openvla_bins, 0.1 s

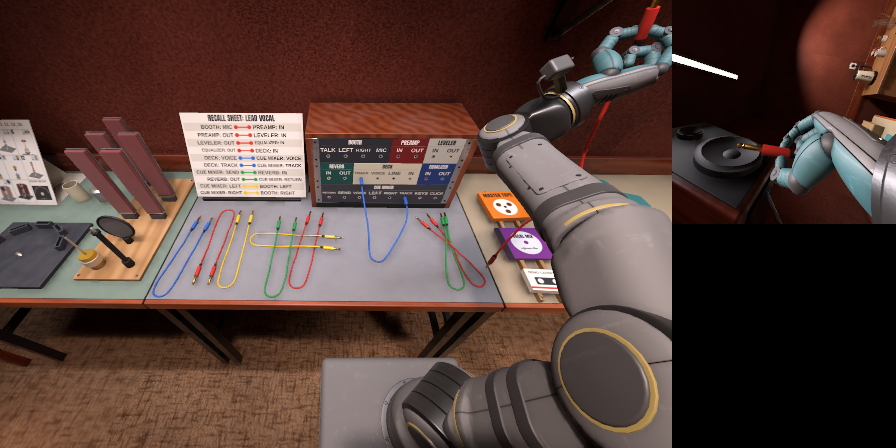R 404 -258 344, 36 -93 2, 90 33 -29, 2, tips 12 28 90, 16 47 91, 5 38 52. Base. Head 0 49. Camera 711, 0 -66 -75

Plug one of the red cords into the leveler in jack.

128 128 128 128 128 128 0 128 128 128 128 128 128 128 128 128 128 128 128 128 128
